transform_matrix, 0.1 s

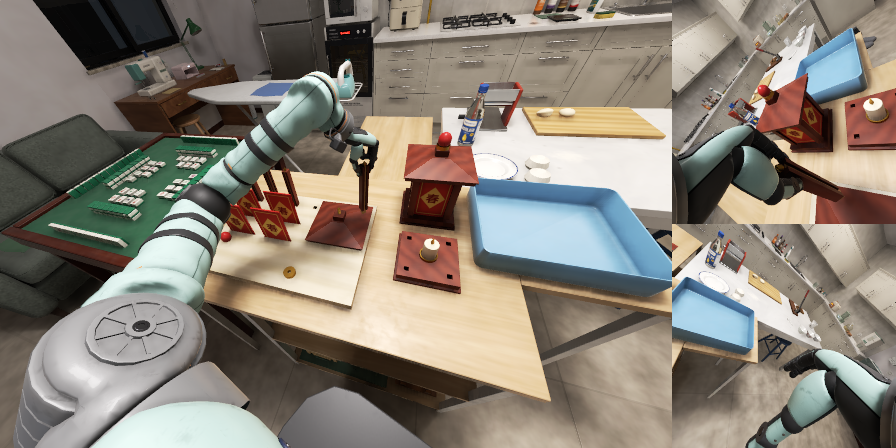R 379 -322 359, 0 0 -100, 92 -40 0, 81, tips 13 -10 103, 18 89 104, 3 90 105. L 574 262 213, 0 1 -100, -88 48 0, 6, tips 13 -24 104, 15 -48 106, 5 -38 53. Base. Head 33 38. Camera 166 47 527, 53 43 -73, 53 -84 -11
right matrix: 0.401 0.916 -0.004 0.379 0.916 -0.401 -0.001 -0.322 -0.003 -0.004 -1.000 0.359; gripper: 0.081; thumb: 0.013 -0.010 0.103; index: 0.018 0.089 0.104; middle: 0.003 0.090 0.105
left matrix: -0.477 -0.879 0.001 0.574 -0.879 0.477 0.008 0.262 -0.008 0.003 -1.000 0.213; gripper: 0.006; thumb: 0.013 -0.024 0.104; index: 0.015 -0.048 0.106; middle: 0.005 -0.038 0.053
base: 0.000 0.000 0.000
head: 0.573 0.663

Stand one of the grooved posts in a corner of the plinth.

right matrix: 0.401 0.916 -0.004 0.379 0.916 -0.401 0.000 -0.322 -0.002 -0.003 -1.000 0.359
left matrix: -0.329 -0.944 0.002 0.562 -0.944 0.329 0.005 0.224 -0.006 0.000 -1.000 0.213; gripper: 0.000; thumb: 0.015 -0.038 0.100; index: 0.016 -0.034 0.100; middle: 0.005 -0.037 0.053
head: 0.571 0.661
